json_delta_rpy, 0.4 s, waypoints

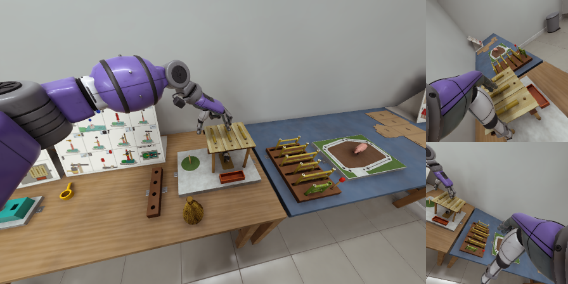R 274 -400 471, 0 0 -100, 100 0 0, 96, tips 15 -12 123, 21 106 124, 4 106 125, -13 107 122. L 561 -2 214, 0 -1 -100, -23 97 -1, 95, tips 15 8 124, 24 -103 125, 6 -103 125, -10 -41 66. Base. Head 0 45. Camera 155 0 549, 71 0 -70, 0 -100 0

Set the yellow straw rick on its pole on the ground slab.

{"right": {"position": {"x": -0.1, "y": 0.0, "z": 0.0}}, "left": {"position": {"x": -43.0, "y": 13.4, "z": 23.2}, "rotation": {"roll": 0.0, "pitch": -0.1, "yaw": -3.3}, "grip": 0.63, "thumb": {"thumb_x": 0.1, "thumb_y": -20.8, "thumb_z": 0.9}, "index": {"index_x": -0.1, "index_y": 14.1, "index_z": -0.2}, "middle": {"middle_x": 0.0, "middle_y": 19.9, "middle_z": 0.0}, "ring": {"ring_x": 0.0, "ring_y": 0.0, "ring_z": 0.1}}, "base": {"forward": 0.0, "left": 0.1, "turn_left": 0.0}}
